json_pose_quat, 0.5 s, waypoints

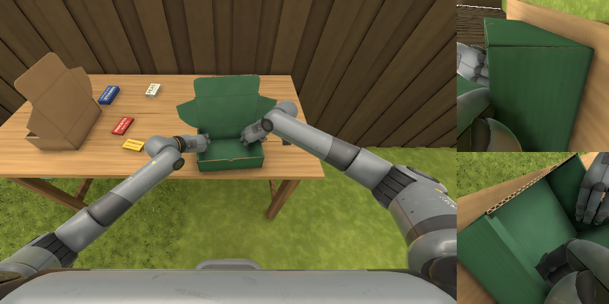R 613 -113 33, 35 -17 -92, -8 97 -21, 32, tips 17 26 123, 26 74 124, 6 74 124, -15 70 121. L 605 121 41, 75 3 -66, -4 100 0, 4, tips 16 -35 124, 24 -55 125, 6 -55 124, -13 -54 121. Base. Head 0 54. Camera 121 0 644, 59 0 -81, 0 -100 0
{"right": {"position": [0.613, -0.113, 0.033], "rotation": [0.172, -0.058, 0.979, -0.097], "gripper": 0.032, "thumb": [0.017, 0.026, 0.123], "index": [0.026, 0.074, 0.124], "middle": [0.006, 0.074, 0.124], "ring": [-0.015, 0.070, 0.121]}, "left": {"position": [0.605, 0.121, 0.041], "rotation": [0.411, -0.018, 0.911, 0.009], "gripper": 0.004, "thumb": [0.016, -0.035, 0.124], "index": [0.024, -0.055, 0.125], "middle": [0.006, -0.055, 0.124], "ring": [-0.013, -0.054, 0.121]}, "base": [0.000, 0.000, 0.000], "head": [0.002, 0.947]}

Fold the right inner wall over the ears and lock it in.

{"right": {"position": [0.614, -0.116, 0.032], "rotation": [0.169, -0.037, 0.985, 0.024], "gripper": 0.011, "thumb": [0.018, 0.034, 0.121], "index": [0.025, 0.064, 0.123], "middle": [0.006, 0.070, 0.124], "ring": [-0.015, 0.068, 0.121]}, "left": {"position": [0.605, 0.122, 0.035], "rotation": [0.413, -0.015, 0.911, 0.003], "gripper": 0.000, "thumb": [0.020, -0.063, 0.112], "index": [0.023, -0.043, 0.120], "middle": [0.006, -0.047, 0.121], "ring": [-0.013, -0.047, 0.118]}, "head": [-0.001, 0.946]}
